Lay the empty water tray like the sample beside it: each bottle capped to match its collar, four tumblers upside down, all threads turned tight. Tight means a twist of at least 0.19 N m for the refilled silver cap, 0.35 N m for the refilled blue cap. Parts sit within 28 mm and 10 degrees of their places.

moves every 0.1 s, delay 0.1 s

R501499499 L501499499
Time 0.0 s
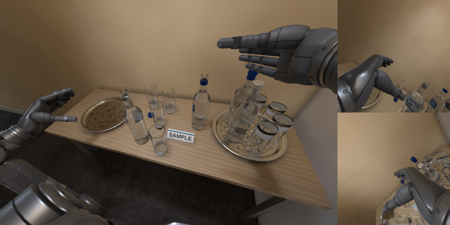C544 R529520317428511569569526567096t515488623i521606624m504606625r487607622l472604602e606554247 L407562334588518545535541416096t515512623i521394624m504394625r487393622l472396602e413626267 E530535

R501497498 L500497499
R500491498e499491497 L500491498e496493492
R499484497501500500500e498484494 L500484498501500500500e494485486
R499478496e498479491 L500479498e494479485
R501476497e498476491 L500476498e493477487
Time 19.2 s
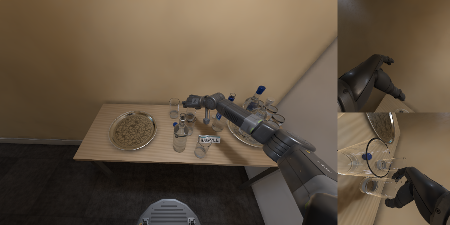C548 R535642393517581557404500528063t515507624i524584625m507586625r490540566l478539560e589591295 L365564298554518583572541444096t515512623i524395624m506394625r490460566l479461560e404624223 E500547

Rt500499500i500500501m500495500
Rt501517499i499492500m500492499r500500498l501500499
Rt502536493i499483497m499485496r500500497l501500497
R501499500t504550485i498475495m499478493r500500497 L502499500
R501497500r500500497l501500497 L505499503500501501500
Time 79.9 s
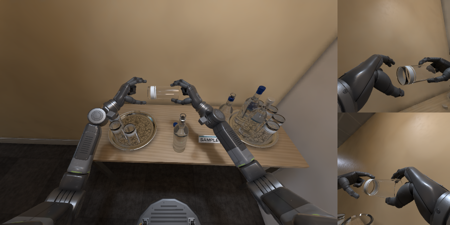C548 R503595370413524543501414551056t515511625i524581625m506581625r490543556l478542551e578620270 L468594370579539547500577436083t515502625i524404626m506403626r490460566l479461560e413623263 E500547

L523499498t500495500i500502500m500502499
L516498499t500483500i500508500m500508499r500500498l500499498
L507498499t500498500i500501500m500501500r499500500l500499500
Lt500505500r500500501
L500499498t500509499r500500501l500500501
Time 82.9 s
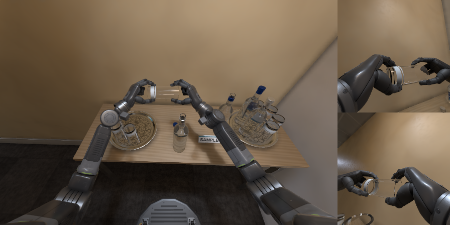C548 R503595370413524543501414551057t515510625i524582626m507582625r490543556l478542551e578620270 L478594369578539548501577436053t515488625i525421625m507420625r490460558l479460553e418625263 E500547

Rt500499500i500502500m500502500 Lr500499499l500499498
Rt501500500i500503500m500502500
Rt501499500i500503500m500503500
Rt501493499i500508500m500508500r500499502l500499503 Lt505451483r499499499
Rt501489499i500512500m500513500r500498506
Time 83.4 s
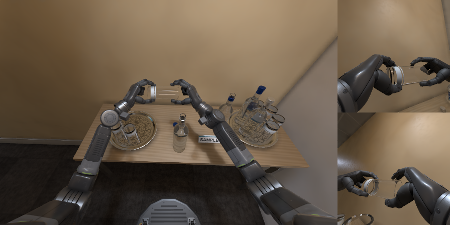C548 R503595370413524543502414551065t515506624i524585626m507585625r490543556l478542551e578620270 L478594369578539548501577436053t515489625i525421625m507420625r490459557l478459551e418625263 E500547

Rt500487499i500516500m500516500r500499505l501498506
Rt500491500i499509500
Rt500497501i499504500m500505500r500500502l500500503
Ri500498500m500499500r500500502l500500502
Rr500500502
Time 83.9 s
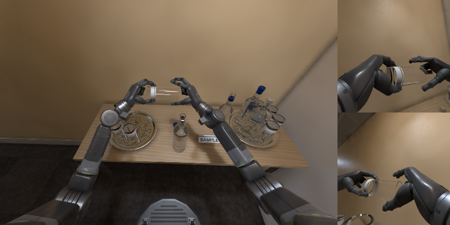C548 R503595370413524543502414551094t515492624i523600626m507602625r490541562l478540557e578620270 L478594369578539548500577436053t514489624i525421625m507420625r490458556l478458551e418625263 E500547

Rt500501500r500500502
Rl501500501 Lt507451483i496525494r500499500
Rr500500501
Rr500499501
hold
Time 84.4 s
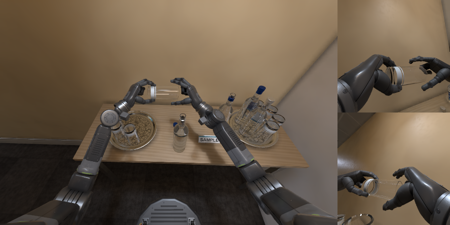C548 R503595370413524543502414551092t515493624i524600626m507600626r490541565l479539559e578620270 L478594369578539548500577436053t515489624i524421625m507420625r490457556l478458551e418625264 E500547

R502499499r500499501
R506499499
R513499499500500499500 L498498499501500500500
R522499499500499498500 L494499498501501501500
R524500500502499495500 L490500497502503503500
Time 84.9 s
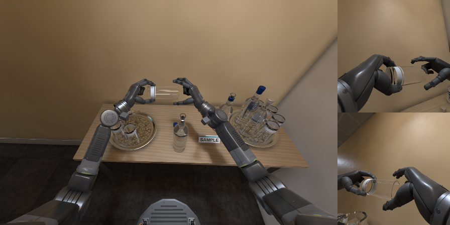C548 R507595370413525543501414551092t515493624i524600626m507600626r490540566l479539559e579620269 L477594369578539548500578437053t515489624i524421625m507420625r490457556l478458551e417625263 E500547

R517501500504498491500 L489501497505506506500
R508501500505497487500 L490503496508508509500
R502501501505496484500 L492504496509510511500
R500501500506495483500 L494504496510511512500
R499502499506495483500e519477514 L495504496510511512500
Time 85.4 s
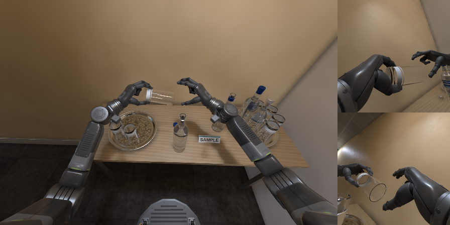C548 R514597370418540540479413544092t515493624i524600626m507600626r490540566l479539559e589613272 L472597368578546543480583448053t515489624i524421625m507420625r490457556l478458551e412622265 E500547

R499502499506496483500 L496504495510511512500
R499501500506496483500 L495504495510511512500
R498501499506496483500 L495505495510511512500
R498502499506496483500 L495505495510511512500
R498502499506496483500 L495504495509511511500
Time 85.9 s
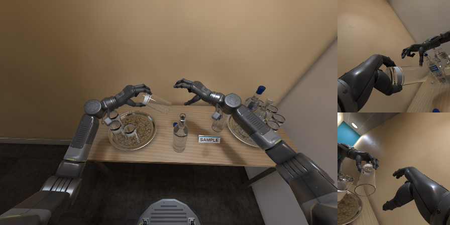C548 R513599370431560540449420532092t515493624i524600626m507600626r490540566l479539559e598601279 L470601365574556537452583471053t516489625i524421625m507421625r490457556l478458551e409618271 E500547

R499502500506496483500e509476514 L495505496509511512500
R499504500506496483500 L496505496510511512500
R499506501506496483500 L496505495510511512500
R498508501506495483500 L496506495509511512500
R498509502506495483500 L495508496509511512500
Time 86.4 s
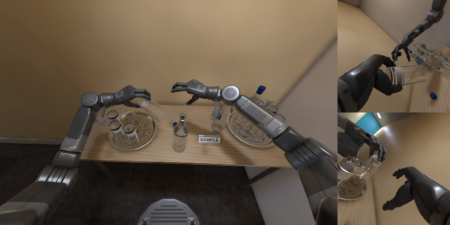C548 R513603371449575543424437519092t515493624i524600626m507600626r490540566l479539559e602590285 L467604363568565533432573497053t516489625i524421625m507421625r490457556l478458551e406612277 E500547

R497510503506496483500 L495509498510511512500
R497510503506496483500 L496510498510511512500
R498510502506496483500e495484513 L496511498510511512500
R498510502506496483500e495484512 L496511498509511512500
R498511502506496483500 L496511498510511512500
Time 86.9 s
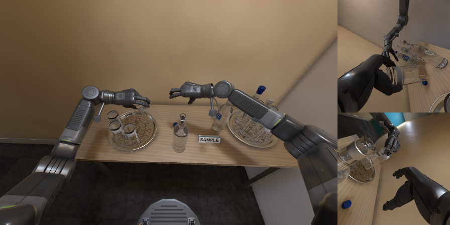C548 R513609373471583548407463507092t515493624i524600626m507600626r490540566l479539559e600582291 L465611363559574533419554525053t517489625i524421625m507421625r490457556l478458551e404607283 E500547

R498511503506496483500 L496512498510511512500
R498511503506496484500 L496511498510511512500
R498510502505496484500 L496511498509511512500
R499508501504497486500 L497512497509511513500
R499505500503498491500 L496511498510510512500
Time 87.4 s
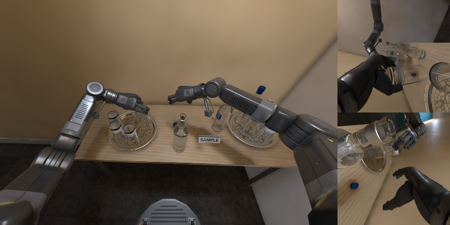C548 R513616375493583555400493498092t515493624i524600626m507600626r490540566l479539559e596577297 L462619362549580535418528550053t517489625i524421625m507421625r490457556l478458551e404602287 E500547

R500503499502499495500 L496511498510510512500
L497510497509511512500t503451483
R500498499 L498508497507509510500
L498506498505506507500
L499502499503503503500
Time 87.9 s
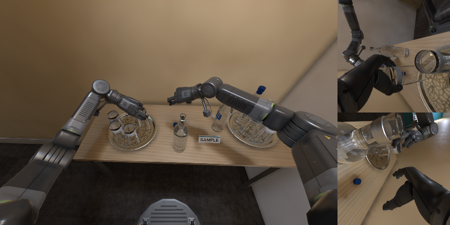C548 R513617376498582557400500496092t515493624i524600626m507600626r490540566l479539559e594575299 L460625362539582541425503566053t517489625i524421625m507421625r490457556l478458551e403599289 E500547

L500499499502501501500
Lt502451483
L500498498500500500500
R500499499
L501500499
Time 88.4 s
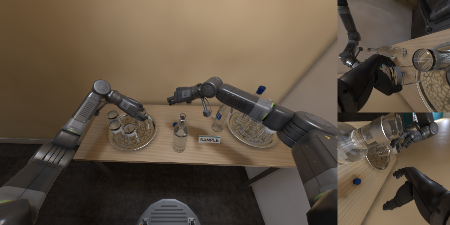C548 R513617376497582557400500496092t515493624i524600626m507600626r490540566l479539559e594575299 L460626362539582542426500568053t516489624i524421625m507421625r490457556l478458551e403599289 E500547

L501503499
L501509499499500500500
L501516499
L501522499
L500524499
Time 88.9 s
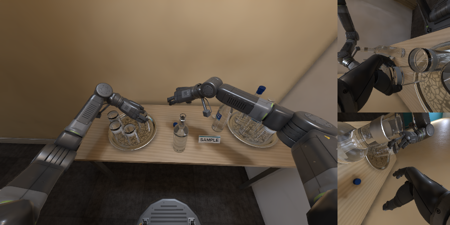C548 R513617376497582557400500496092t515493624i524600626m507600626r490540566l479539559e594575299 L460632362539583541426501568053t516489624i524421625m507421625r490457556l478458551e404600289 E500547

L499521499
L500516499
L500509498
L500505498
L500501499
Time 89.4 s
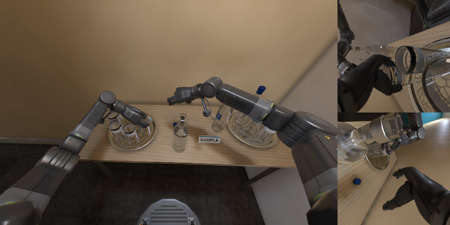C548 R513617376497582557400500496092t515493624i524600626m507600626r490540566l479539559e594575299 L460641362539583541426501568053t516489624i524421625m507421625r490457556l478458551e406603288 E500547

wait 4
L500497499
hold
hold
Lt502451483
hold
